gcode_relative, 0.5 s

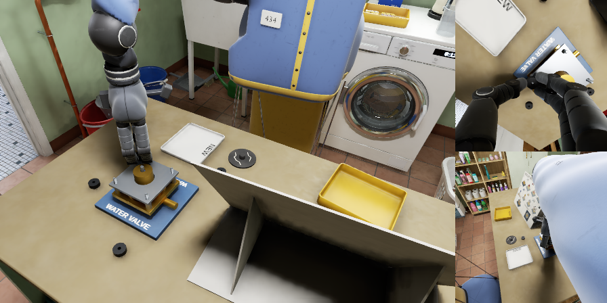R 674 -197 95, -1 1 -100, 84 55 0, 14, tips 0 -19 176, 15 18 178, -15 17 178. Camera 1090 161 552, -71 -25 -66, -36 93 3

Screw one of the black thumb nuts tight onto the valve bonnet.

G91 G1 X-0.6 Y1.2 Z-0.1 A-0.3 B-0.3 C-27.9 S0.1
